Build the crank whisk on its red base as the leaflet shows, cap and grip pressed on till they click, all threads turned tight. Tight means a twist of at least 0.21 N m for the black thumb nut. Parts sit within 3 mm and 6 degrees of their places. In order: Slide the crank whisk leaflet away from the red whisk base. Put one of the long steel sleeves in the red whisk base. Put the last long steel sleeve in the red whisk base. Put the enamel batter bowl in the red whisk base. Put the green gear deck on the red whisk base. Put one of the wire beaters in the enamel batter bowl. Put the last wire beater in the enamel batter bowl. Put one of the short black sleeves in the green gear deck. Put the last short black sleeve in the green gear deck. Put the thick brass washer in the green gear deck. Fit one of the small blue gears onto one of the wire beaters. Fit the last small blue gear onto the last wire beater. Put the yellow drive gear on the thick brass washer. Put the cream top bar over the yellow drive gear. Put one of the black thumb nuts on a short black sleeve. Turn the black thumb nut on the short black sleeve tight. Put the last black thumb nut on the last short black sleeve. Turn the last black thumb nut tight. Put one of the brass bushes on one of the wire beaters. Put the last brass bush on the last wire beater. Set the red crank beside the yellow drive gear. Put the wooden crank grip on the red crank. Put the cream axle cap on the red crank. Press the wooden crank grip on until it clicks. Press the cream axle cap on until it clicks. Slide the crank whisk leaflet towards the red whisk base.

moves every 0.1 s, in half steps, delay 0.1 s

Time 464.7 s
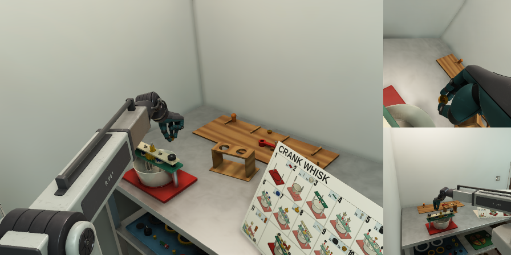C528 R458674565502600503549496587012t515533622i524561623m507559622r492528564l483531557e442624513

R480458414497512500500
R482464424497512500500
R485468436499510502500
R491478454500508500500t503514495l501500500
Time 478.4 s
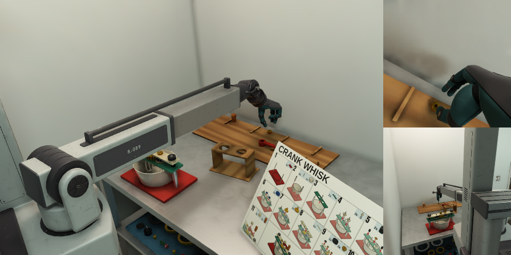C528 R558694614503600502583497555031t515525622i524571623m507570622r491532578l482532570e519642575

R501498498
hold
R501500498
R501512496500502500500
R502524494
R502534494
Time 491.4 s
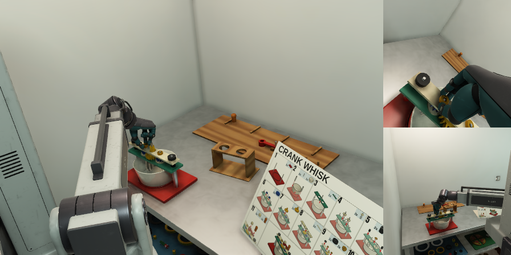C528 R434673555502600502560497580012t515533622i524560622m506561622r492529564l483531557e424623504

hold
Rm500495498
R503500500t501511496
hold
hold
Rt501509497i499496499m500496498
R504500501
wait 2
R502500501t501511496m500496499
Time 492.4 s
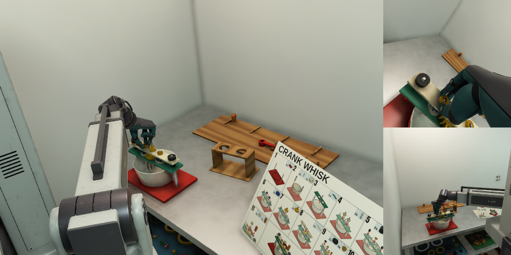C528 R434673555502600502560497580013t515533622i523560622m506561622r492529564l483531557e424623504

Rt501513496i499495499m500495499
R500500500t502514495m500494498
R501500498
R503500497t502513495
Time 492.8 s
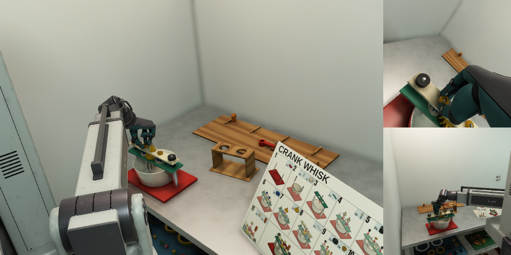C528 R434673555502600502560497580012t514534622i523560622m506561623r492529564l483531557e424623504

Rt502512496
R505500497t501508497i499496499m500496498
Rt501510497i499495499m500495498
R506500499m500494498
R506500502t501512496i498494498
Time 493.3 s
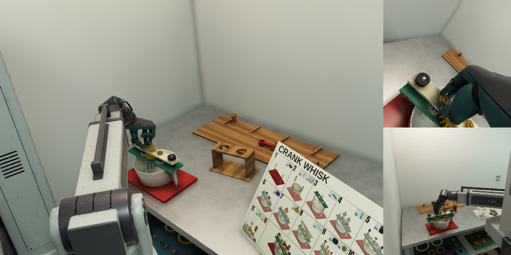C528 R434673554502600502560497580012t515534622i524561622m506562623r492529564l483531557e424623504

hold
R503500503
hold
R502500501
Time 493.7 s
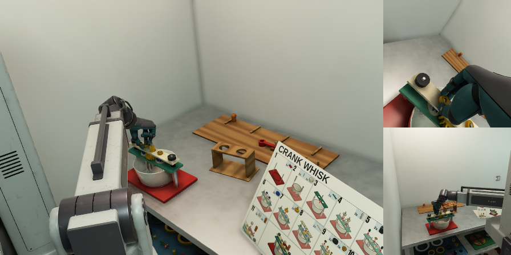C528 R434673555502600502560497580012t514533622i523560622m506561623r492529564l483531557e425623504

R501502498
R501504498501498498500
R503506500
R503500500500500500500
hold
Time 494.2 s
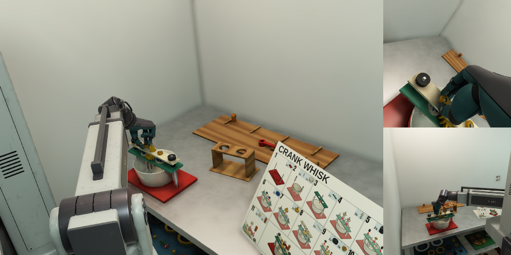C528 R434673555503600503560496580012t514533622i523560622m506561623r492529564l483531557e424624504

R503500500
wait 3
Rt502511496i500495499
Rt501505499i500498500m500498499r500500499
Rt500499500i499500500m500501500r500500499
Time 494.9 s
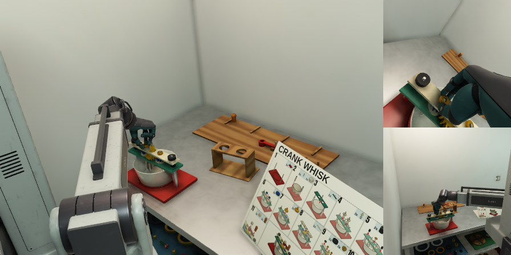C528 R434673555503600503560496580012t514533622i523560622m506561623r492529564l483531557e424624504

Ri499501500r499500500
Rt500499500m500501500r499500500
Rt500499500i500501500m500501500r500500499
Rt500498500i500502500m500502500r500500499
Rt500494500i500507500m500507500r500500503l500500502
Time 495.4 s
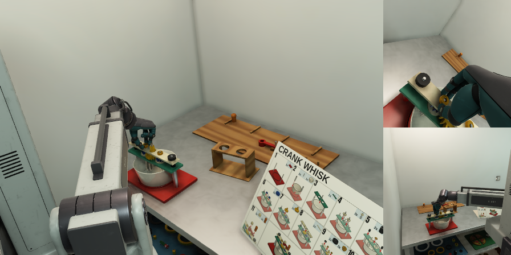C528 R434673555503600503560496580017t514531622i522562623m506563623r492528565l483531557e424624504

Rt501494500i501508500m500506500r500500505l500500506
Rt501496500m500504500r500502509l500499507
R503498500i501502500l500501507
R503484500r500501505l500501504
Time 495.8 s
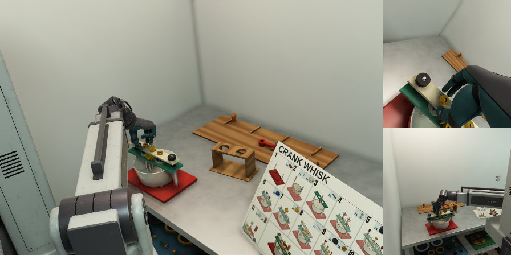C528 R434673555503600503560496580029t515526622i523570623m506569623r492529571l482530562e424624504

R503466500i500499501r499501505l500502507
R503470500r499501504
Ri500499500l500501502
R503498500l500501502
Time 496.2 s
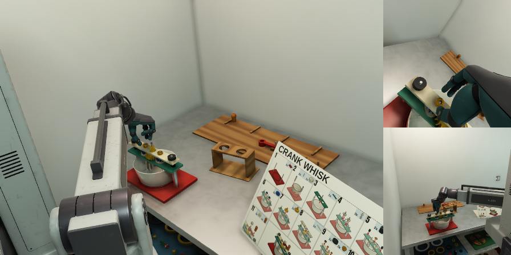C528 R434668555503600503560496580029t515525622i523570624m506569623r491531578l482532569e424620504

Rl500500502
Rl500500502
R504508498499500502500
R506518499497500503500
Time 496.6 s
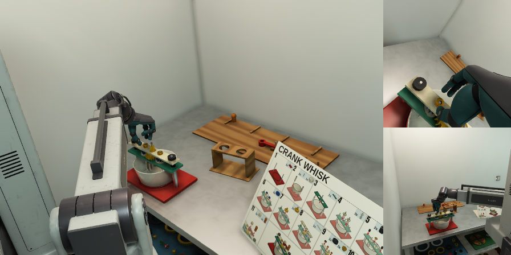C528 R434668555503600503560496580029t515525622i524569623m506569623r491531578l482532570e424620504

R504520501496500505500
R504514501
R506508499
hold
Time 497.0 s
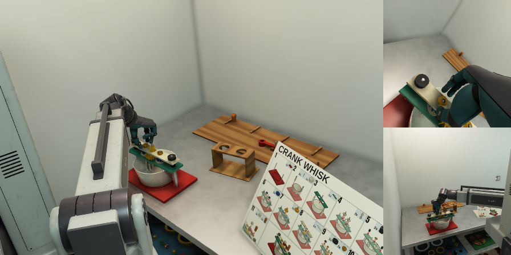C528 R435672555500600501560499580029t515525622i524569623m506569623r491531578l482532570e425622505

hold
Rt500501500m500498500
Rt500505500i500496500m500495500
Rm500495500
Rt500505500i500496500m500494500
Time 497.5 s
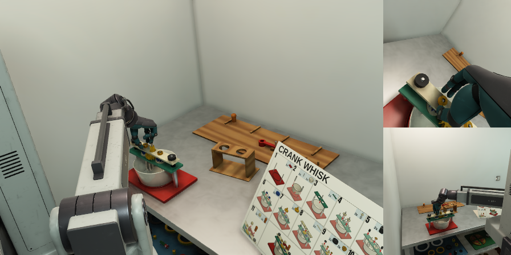C528 R435672555500600501560499580024t515528622i524567623m506566623r491531578l482532570e425622505

Rt500505500i500496500m500494500
Rt500505500i500496500m500494500
Rt500499500i500495500m500494500
Ri500496499m500499499
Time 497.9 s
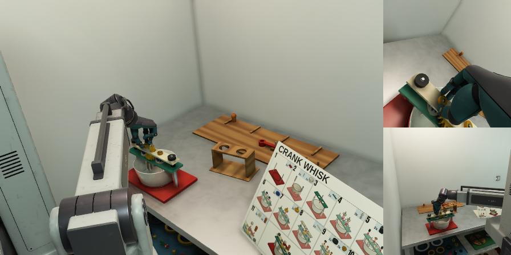C528 R435672555500600501560499580015t515531623i524562623m506560624r491531578l482532570e425622505

Rt500499499i500495499m500500499
Rt500506499i500499500m500497499
Rt501511497i499497499m500494498r500499497l501500499
Rt501512497i499496499m500492498r500499496l501499496
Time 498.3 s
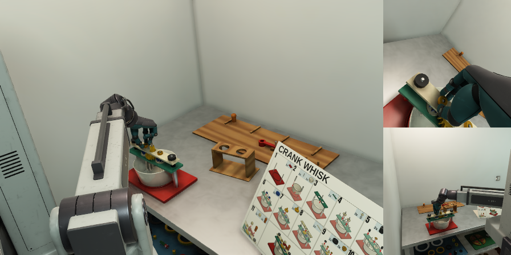C528 R435672555500600501560499580014t515531622i524560622m506560623r491531578l482532570e425622505

Ri499495499l502499496
Rr500499496l502499496
Rr500499496l502500496
Rr500499496l501499496
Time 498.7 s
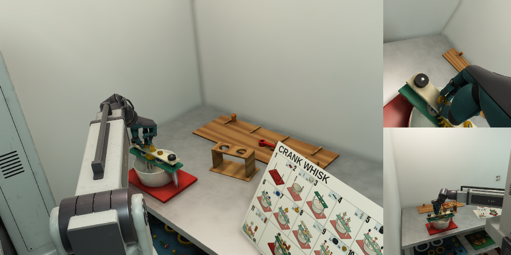C528 R435672555500600501560499580012t515532622i524559622m506559624r491530575l483531565e425622505

Rr500499496l501499496
Rr500499496l500499496
hold
R503500500r500499496
R502500501r500499496l500501499
hold
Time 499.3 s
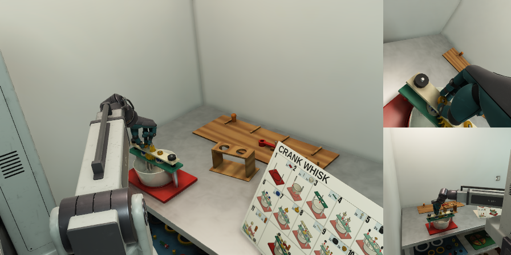C528 R435672555500600501560499580012t515532622i524559622m506559624r492529569l484530559e425622505

R500502500t501511496m500493497r500500496l500501499
Rt501513496
Rt501514495i499495499m499492496
R500500497t501515495m499491496r500501497
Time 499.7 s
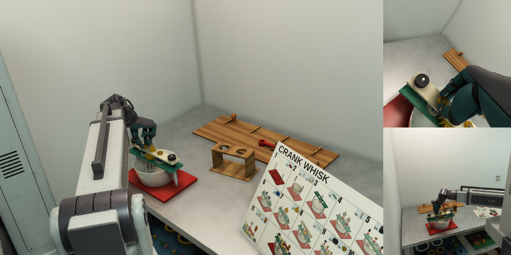C528 R435672555501600501560499580012t515532622i524559622m507558624r492528566l483531557e425622505

R503500497
R505502497
Rt501513496
R506502499
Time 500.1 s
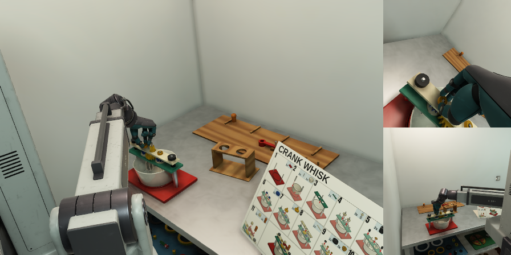C528 R434672555500600501560499580010t515533622i524559622m506558623r492529565l483531557e425622505

hold
R503502500
R503504500
R503506500
R503500500
hold
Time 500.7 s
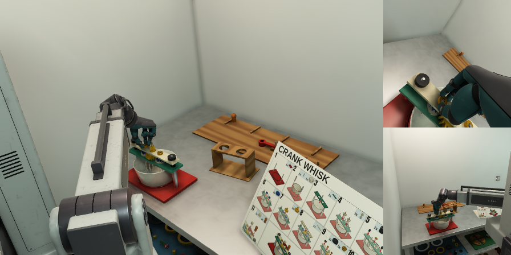C528 R435672555500600501560499580010t515533622i524559622m506558623r492529565l483531557e425622505

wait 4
Rt501511496
R503500497t500505499i500498500m500497499r500500499
Rt500499500i500501500m500501500r500500501l501500500
R501498496r499500500l500500499
R501482496t500499500r500500499l499500500
R503466497t500499500i500501500m500500499r500500499l500500501
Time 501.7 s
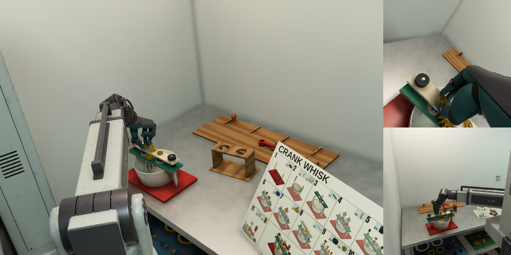C528 R434672554500600500560499580013t515532622i524560622m506560624r492529565l483531556e425622505

R503472500t500498500i500503501m500502500r500500501l500500502
Rt500495500i500507501m500508500r500501507l500500508
Rt500493500i500508501m500510500r500501506l500500506
Rt500495500i500506500l500501509
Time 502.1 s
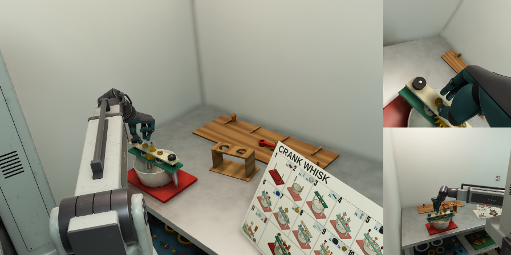C528 R434667554500600501560499580017t515530622i524563623m506562623r492529567l482531558e425618504

Rt500498500r500501503l500501503
Rr500501503l500500505
Ri500501500r499501503l500500505
R504510501499500502500r499501503
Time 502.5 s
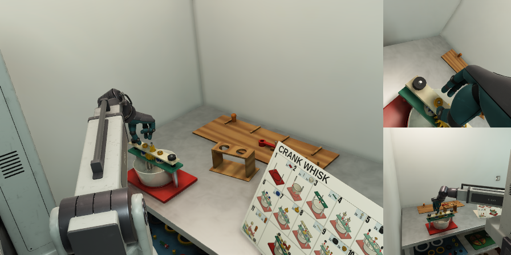C528 R434667554500600501560499580028t515526622i524568623m506569623r492530573l482531565e425618504

R506524502r499501503
R506526505l500501502
R505516504r500500501
R504508501
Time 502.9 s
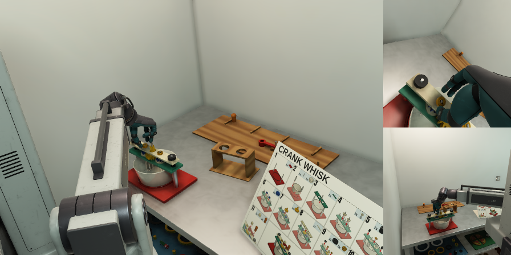C528 R435671555500600500560500580029t515526622i524569623m506570623r491531577l482531569e426621505

hold
hold
hold
Rt500503500i500496500m500497500
Rt500505500i500494500m500495500
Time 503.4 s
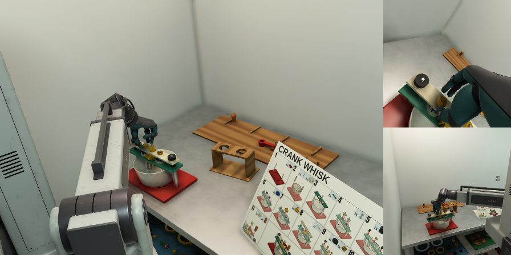C528 R435672555500600500560500580029t515526622i524569623m506569623r491531578l481532570e426622505

Rt500505500i500493500
Rt500501500i500493499m500495500
Rt500499500i500494499m500495500
Ri500495499m500495500
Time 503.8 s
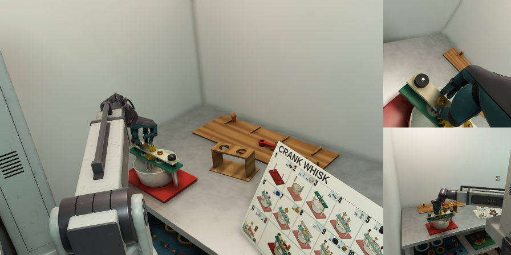C528 R435672555500600500560500580019t515528622i524561623m506564623r491531578l481532570e426622505

Ri500495499m500495500
Ri500495499m500495500
Ri500499500m500495500
Rm500495500
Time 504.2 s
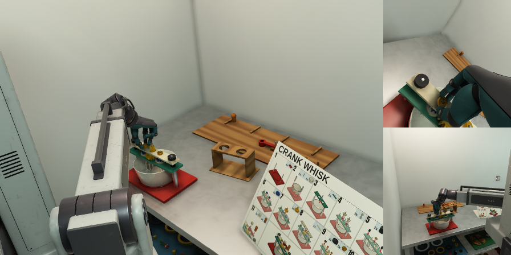C528 R435672555500600500560500580015t515527622i524556622m506557623r491531578l481532570e426622506

hold
Rt501508498i499495499m500498499r500500499
R501500498t501513497i499493498m500496497r500499496l502500497
Rl502500496
Rm500494497r500499496
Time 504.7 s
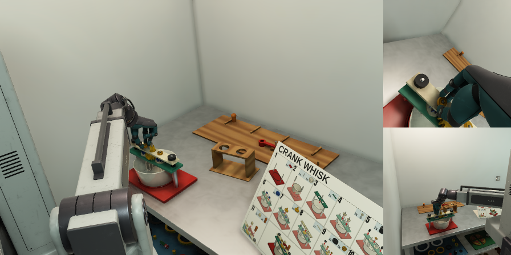C528 R435672555500600500560500580012t515529622i524556621m506556623r491531577l482532570e426622505

Ri498494498r500499496l502500496
Rm500493497r500499496l501499496
Rt501511497r500499496
Rr500499496l501499496
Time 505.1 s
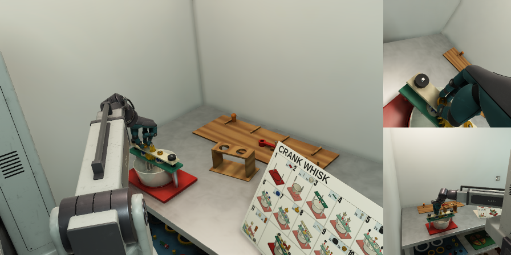C528 R435672555500600500560500580011t515530622i524556621m506556623r491530573l483531564e426622505

Rt502513496i498493498m499493497r500499496l501500496
R503500500t502515495i498492497m499492496r500499496
R504500501t502513496i498493498m499493497r500499496l500500497
Rt501510497m500494497r500500496
R502502501t501511496r500500496
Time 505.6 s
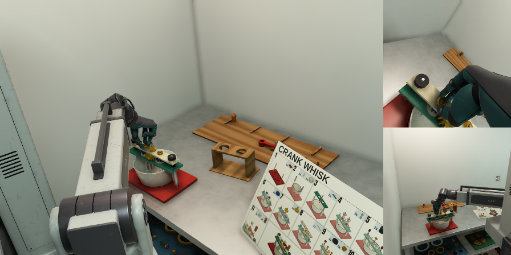C528 R435672555500600500560500580010t515530622i524555621m506555623r492528567l483531558e426622506

R500502500t502513496m500494497
Rt502515495i499493498m499493497r500500497l501501500
R500502497
R501502496
R504502495
